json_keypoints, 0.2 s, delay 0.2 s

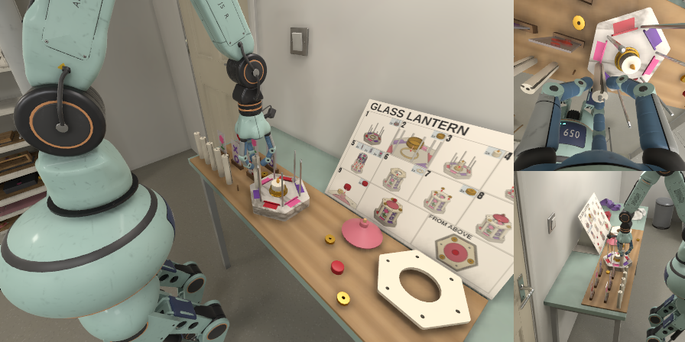R 339 -43 135, 0 -1 -100, -23 -97 1, 24, tips 0 -20 146, 18 10 146, -18 10 146. Base. Camera 28 -536 513, 44 69 -58, 81 -58 -7
{"arm": {"points": [338.6, -41.5, 254.5, 343.8, -21.6, 134.2, 333.7, -64.6, 134.8], "thumb": [0.0, -19.7, 146.1], "index": [17.5, 10.1, 146.0], "middle": [-17.8, 9.8, 146.2]}, "base": [0.0, 0.0, 0.000]}

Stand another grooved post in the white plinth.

{"arm": {"points": [339.1, -41.2, 274.7, 344.8, -19.0, 154.4, 333.7, -66.8, 155.1], "thumb": [0.0, -22.7, 146.1], "index": [19.5, 11.1, 146.0], "middle": [-19.9, 11.4, 146.2]}}
